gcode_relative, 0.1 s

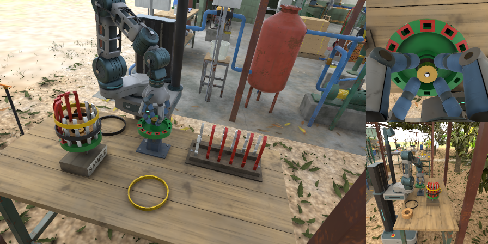R 308 171 172, 0 0 -100, -73 -68 0, 37, tips 0 -28 158, 28 0 157, 0 28 157, -28 0 158. Base. Camera 1080 421 714, -82 -14 -56, -23 97 10

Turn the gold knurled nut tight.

G91 G1 X0.0 Y0.0 Z0.0 A0.0 B0.0 C0.0 S31.0
M100 (thumb) 0.0 5.1 0.0
M100 (index) -4.1 0.0 0.1
M100 (middle) 0.0 -4.3 0.1
M100 (ring) 5.4 0.0 0.1
